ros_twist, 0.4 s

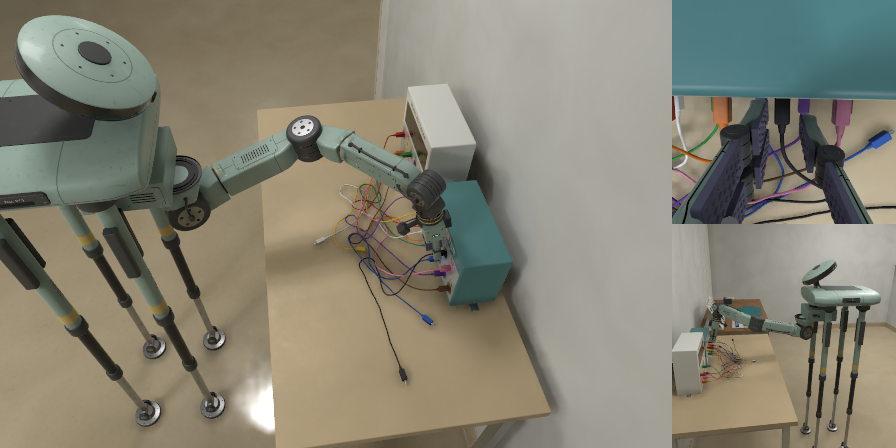R 867 -167 127, 24 0 -97, 1 -100 0, 25. Base. Camera 493 -907 1175, 9 63 -77, 99 -14 0

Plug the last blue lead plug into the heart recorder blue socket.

twist: {linear: {x: -0.093, y: -0.129, z: 0.055}, angular: {x: 0.00, y: 0.00, z: -0.67}}
gripper: {position: 0.034}
cmd_vel: {linear: {x: 0.000, y: 0.000}, angular: {z: 0.000}}
